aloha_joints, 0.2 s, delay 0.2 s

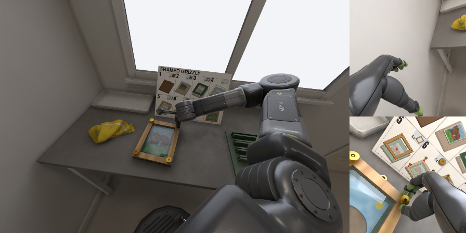R joints 108 69 -122 127 -136 79 -72, 427 -341 49, 0 1 -100, 78 -63 0, 18, tips 15 28 124, 24 61 125, 7 61 125, -10 40 63, -21 39 57. L joints 59 120 -19 124 114 -74 21, 296 406 349, 0 0 -100, -100 0 0, 96, tips 15 12 123, 21 -106 124, 4 -106 125, -13 -107 122, -28 -104 102. Torso joints 230. Base. Head -36 41. Camera 107 -50 540, 55 -45 -71, -59 -81 6
[1.026, 2.089, -0.332, 2.161, 1.988, -1.293, 0.372, 1.00, 0.015, 0.012, 0.123, 0.021, -0.106, 0.124, 0.004, -0.106, 0.125, -0.013, -0.107, 0.122, -0.028, -0.104, 0.102, 1.890, 1.198, -2.131, 2.222, -2.375, 1.384, -1.260, 0.19, 0.015, 0.028, 0.124, 0.024, 0.061, 0.125, 0.007, 0.061, 0.125, -0.010, 0.040, 0.063, -0.021, 0.039, 0.057, 0.230, 0.000, 0.000, 0.000, -0.630, 0.707]

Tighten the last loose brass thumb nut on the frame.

[1.026, 2.088, -0.336, 2.164, 1.985, -1.290, 0.373, 1.00, 0.015, 0.012, 0.123, 0.021, -0.106, 0.124, 0.004, -0.106, 0.125, -0.013, -0.107, 0.122, -0.028, -0.104, 0.102, 1.766, 0.934, -1.966, 1.971, -1.972, 1.808, -0.535, 0.02, 0.016, 0.041, 0.120, 0.023, 0.055, 0.124, 0.006, 0.055, 0.123, -0.010, 0.041, 0.058, -0.021, 0.039, 0.054, 0.232, 0.000, 0.000, 0.000, -0.630, 0.707]
